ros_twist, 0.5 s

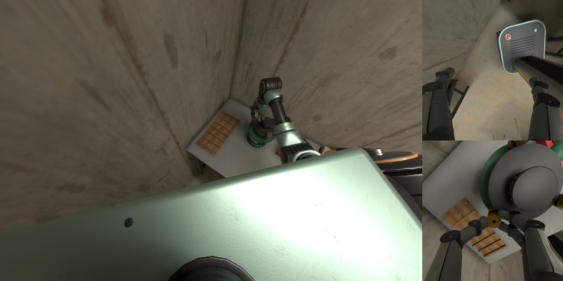R 510 -365 195, 0 0 -100, -99 -14 0, 15, tips 0 -16 145, 12 17 146, -12 15 146. L 70 275 53, 0 0 -100, -27 -96 0, 126, tips 0 75 146, 12 -74 147, -12 -74 147. Base. Camera 112 -14 867, 42 -10 -90, -23 -97 0

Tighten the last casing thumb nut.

right_twist: {linear: {x: -0.001, y: 0.001, z: 0.014}, angular: {x: 0.00, y: 0.01, z: 0.81}}
right_gripper: {position: 0.021}
right_thumb: {thumb_x: 0.000, thumb_y: -0.038, thumb_z: 0.016}
right_index: {index_x: 0.000, index_y: 0.032, index_z: 0.010}
right_middle: {middle_x: 0.000, middle_y: 0.028, middle_z: 0.007}
left_twist: {linear: {x: 0.001, y: 0.000, z: 0.000}, angular: {x: 0.00, y: 0.00, z: 0.00}}
left_gripper: {position: 0.126}
left_thumb: {thumb_x: 0.000, thumb_y: 0.000, thumb_z: 0.000}
left_index: {index_x: 0.000, index_y: 0.000, index_z: 0.000}
left_middle: {middle_x: 0.000, middle_y: 0.000, middle_z: 0.000}
cmd_vel: {linear: {x: 0.000, y: 0.000}, angular: {z: 0.000}}
